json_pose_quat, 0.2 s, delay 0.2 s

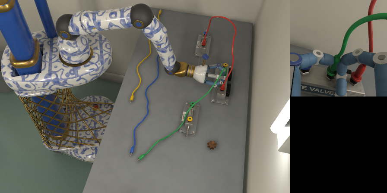R 733 -224 78, 93 -36 -4, -36 -91 -21, 9, tips 0 -17 131, 14 5 130, 4 4 130. Base. Camera 249 -1044 1174, 8 57 -82, 99 -13 0
{"arm": {"position": [0.733, -0.224, 0.078], "rotation": [0.055, 0.691, -0.205, 0.691], "gripper": 0.009, "thumb": [0.000, -0.017, 0.131], "index": [0.014, 0.005, 0.130], "middle": [0.004, 0.004, 0.130]}, "base": [0.000, 0.000, 0.000]}

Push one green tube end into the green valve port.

{"arm": {"position": [0.733, -0.225, 0.064], "rotation": [0.057, 0.694, -0.204, 0.688], "gripper": 0.022, "thumb": [0.000, 0.009, 0.110], "index": [-0.015, -0.008, 0.100], "middle": [0.027, -0.016, 0.092]}}
